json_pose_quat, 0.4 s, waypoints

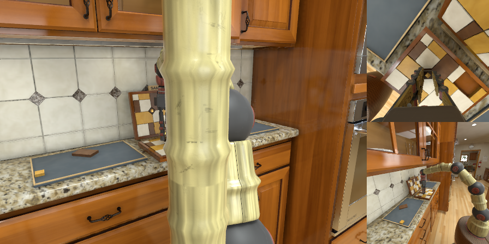R 553 -397 60, 1 0 -100, 43 -90 0, 24. Base. Camera -121 322 351, 61 -76 -23, -78 -63 -2
{"arm": {"position": [0.553, -0.397, 0.060], "rotation": [0.001, 0.976, 0.218, 0.005], "gripper": 0.024}, "base": [0.000, 0.000, 0.000]}

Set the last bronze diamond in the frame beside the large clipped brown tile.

{"arm": {"position": [0.553, -0.397, 0.052], "rotation": [0.001, 0.976, 0.218, 0.000], "gripper": 0.019}}
